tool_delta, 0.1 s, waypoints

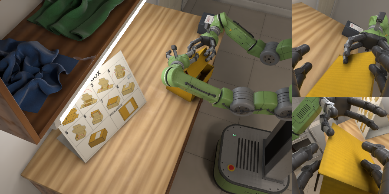R 261 977 973, -55 17 -82, -76 31 57, 74, tips 18 -45 146, 18 45 147, -18 46 146, -18 -45 147. L 180 946 951, 27 36 89, 92 -37 -13, 107, tips 19 62 147, 18 -61 147, -18 -61 147, -18 63 146. Base. Camera 1999, 0 81 59, 100 0 0

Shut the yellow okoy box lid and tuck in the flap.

R497498501499500497501t500499500i500500500m500499500r500502500 L487491516487480478506t500503500i500496500m500496500r500502500 B500500499
